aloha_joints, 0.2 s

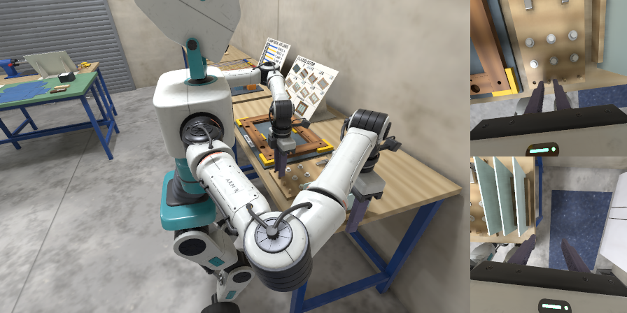R joints 89 78 -76 118 -84 102 41, 371 -366 134, 0 0 -100, -1 -100 0, 68. L joints 90 6 -95 108 -91 85 108, 317 -42 39, 0 1 -100, 10 -99 -1, 24. Torso joints 338. Base. Camera 63 -720 629, 10 81 -58, 98 -18 -7
[1.574, 0.101, -1.665, 1.883, -1.595, 1.486, 1.887, 0.19, 1.562, 1.360, -1.332, 2.054, -1.467, 1.773, 0.710, 0.53, 0.338, 0.000, 0.000, 0.000]

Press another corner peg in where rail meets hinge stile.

[1.549, 0.101, -1.690, 1.881, -1.630, 1.461, 1.888, 0.19, 1.562, 1.362, -1.332, 2.055, -1.466, 1.772, 0.709, 0.53, 0.338, 0.000, 0.000, 0.000]
